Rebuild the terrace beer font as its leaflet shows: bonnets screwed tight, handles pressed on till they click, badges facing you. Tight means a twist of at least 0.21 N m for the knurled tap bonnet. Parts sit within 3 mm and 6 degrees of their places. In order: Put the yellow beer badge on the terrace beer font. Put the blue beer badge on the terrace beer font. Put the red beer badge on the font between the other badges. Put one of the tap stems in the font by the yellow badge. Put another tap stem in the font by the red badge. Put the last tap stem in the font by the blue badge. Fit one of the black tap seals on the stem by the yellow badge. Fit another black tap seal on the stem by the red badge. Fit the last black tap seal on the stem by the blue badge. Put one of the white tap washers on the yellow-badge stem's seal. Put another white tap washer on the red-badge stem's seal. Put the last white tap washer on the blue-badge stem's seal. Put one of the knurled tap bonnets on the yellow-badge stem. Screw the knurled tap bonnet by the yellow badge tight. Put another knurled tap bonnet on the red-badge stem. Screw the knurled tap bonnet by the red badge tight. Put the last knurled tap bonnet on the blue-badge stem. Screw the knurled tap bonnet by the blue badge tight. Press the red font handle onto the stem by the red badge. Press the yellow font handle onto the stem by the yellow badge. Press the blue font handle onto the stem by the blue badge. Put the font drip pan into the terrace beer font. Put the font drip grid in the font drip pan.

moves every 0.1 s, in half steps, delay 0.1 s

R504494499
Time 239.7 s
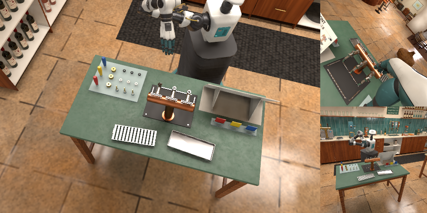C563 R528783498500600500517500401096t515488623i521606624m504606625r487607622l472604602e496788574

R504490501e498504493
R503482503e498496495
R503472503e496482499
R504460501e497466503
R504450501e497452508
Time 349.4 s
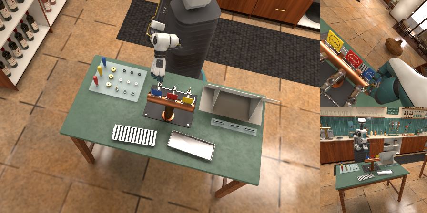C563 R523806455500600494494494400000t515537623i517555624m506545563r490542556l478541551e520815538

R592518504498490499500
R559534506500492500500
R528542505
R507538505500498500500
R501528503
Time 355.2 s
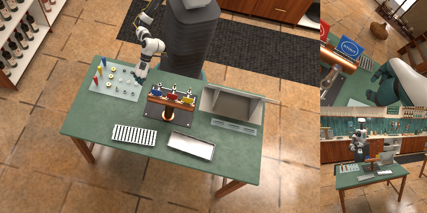C563 R489827462496600495461494408010t515529624i515565625m507543574r490540566l479539560e479810562

R416562530500516500500
R419562533500516500500
R422562535500516500500
R424562537498516499500
R424564542498514499500
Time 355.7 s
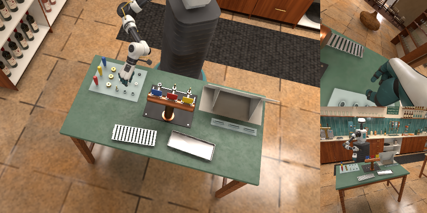C563 R467844470496600495448494415010t515529624i515565625m507543574r490540566l479539560e463794575

R429564545500514500500
R439568542500514500500
R452566536500512500500
R471558524500508500500
R487544513500506500500
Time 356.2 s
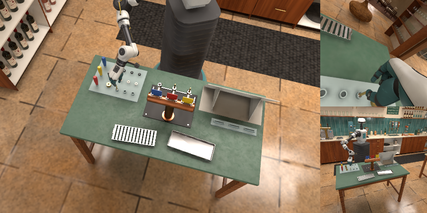C563 R450862481496600495438494422010t515529624i515565625m507543574r490540566l479539560e462795581

R501536504
R504530501
R503526499
R501522498
R502514501
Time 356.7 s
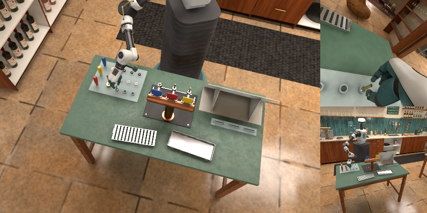C563 R449872481496600495437494423010t515529624i515565625m507543574r490540566l479539560e469805582

hold
hold
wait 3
R503498499
hold
R504496499
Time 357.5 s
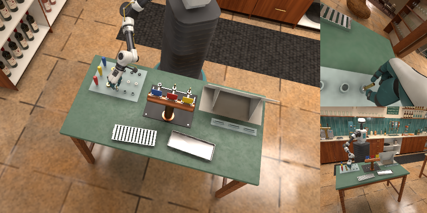C563 R449873481496600495437494423010t515529624i515565625m507543574r490540566l479539560e469806582

hold
hold
R502498501t500501500i500499500
Rt500503500i500496500
hold
Rt499503500i500496500
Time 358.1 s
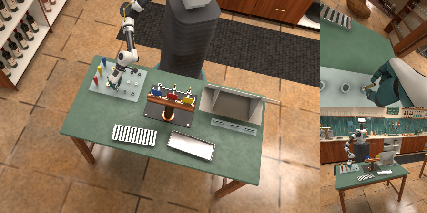C563 R449873481496600495437494423006t515532624i515562625m507543574r490540566l479539560e470807582

Rt500503500i501496500
Ri501496500
Rt500498500i500497500
Rt500503499i500496499r500500499l500500499
Rt500503500i500498500r500499500
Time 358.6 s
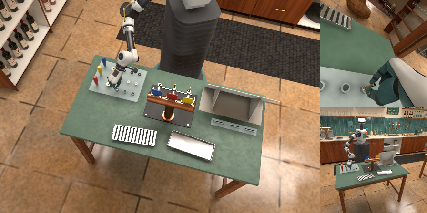C563 R449873481496600495437494423002t515533624i516557625m507543574r490540566l479539560e470807582

hold
Rt500498500i500501500r500500501
Rt500501499i500496498r500501499
Rt500506498i501491497m500500497r500500497l501501498
Rt501510497i502489496
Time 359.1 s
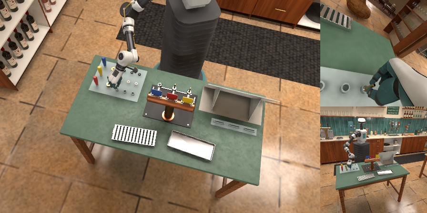C563 R449873481496600495437494423000t515535623i516555624m507543573r490540565l479539559e470807582

Rt501510497i501491497m500500497r500500497l501501497
Rm500500497r500500497
Rm500500497r500500497l500500498
Rm500500497r500500497l500500498
Rm500500497r500500497l500500498
R502494501
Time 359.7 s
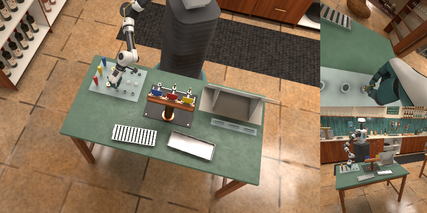C563 R449873481496600495437494423000t515536623i516554624m507544567r491540560l479540554e470807582

R502482501m500500497r500501497l500501498
R503468499
R505452498500498500500
R512440496500494500500m500501498r499501499l500501498
R532426486502488501500
